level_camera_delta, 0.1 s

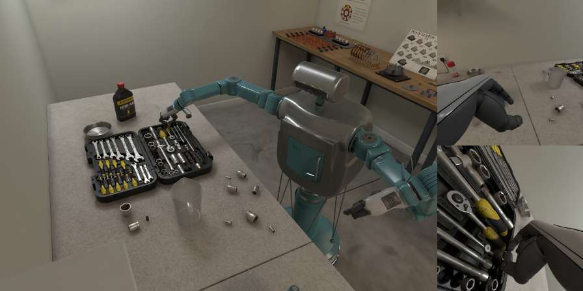R -279 910 1513, -12 92 36, -98 -5 -18, 0, tips 18 37 107, 18 57 108, 6 44 75. L 391 664 634, -36 79 50, 81 0 59, 17, tips 15 -24 124, 15 -70 126, 7 -43 74. Base. Camera 1807, 0 57 82, 100 -1 0

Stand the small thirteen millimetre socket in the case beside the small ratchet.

R500499500t500498500i500502500m500500500 L500500500500500500499t500500500i500501500m500500500 B500500500
